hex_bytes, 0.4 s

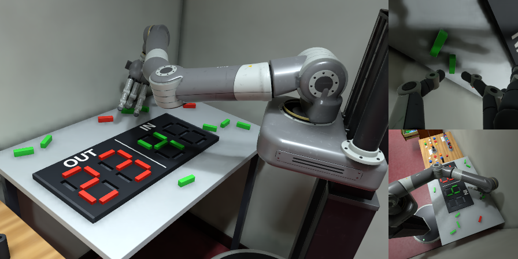R -196 584 1253, -34 94 -9, 12 -6 -99, 36, tips 0 -31 176, 30 124 157, 0 29 178, -30 122 159. Camera 1439, 5 48 88, 99 -11 0

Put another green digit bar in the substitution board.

8737FB8FB81D813815D7B8008628038008008008007A7802800800800
